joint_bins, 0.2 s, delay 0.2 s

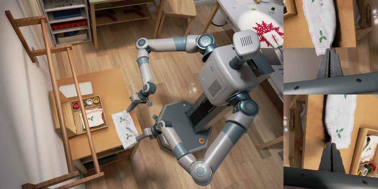R joints 61 35 -85 117 32 -80 -7, 615 -102 52, 53 10 -84, 85 -1 53, 2. L joints 80 34 -110 118 -144 67 8, 617 114 53, 52 -11 -84, -85 1 -53, 2. Torso joints 706. Base. Camera 895 436 1448, -26 -40 -88, -93 33 13

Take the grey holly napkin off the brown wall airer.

124 129 126 135 122 124 133 0 124 129 126 135 121 133 134 0 128 128 128 128
